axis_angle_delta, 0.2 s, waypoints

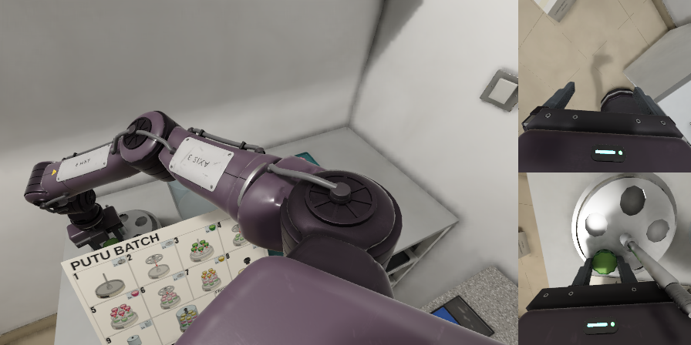R 622 -245 90, 0 0 -100, -49 -87 0, 45. L 557 264 84, 10 0 -99, 0 -100 0, 110. Base. Head -66 45. Camera 91 -75 749, 28 -65 -70, -92 -40 0

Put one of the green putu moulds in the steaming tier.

right position: 0.0 0.0 -0.2; rotation: -0.09 -0.19 0.98 0.2; gripper: 5.6
left position: 0.0 0.0 0.0
base: 0.0 0.0 0.0
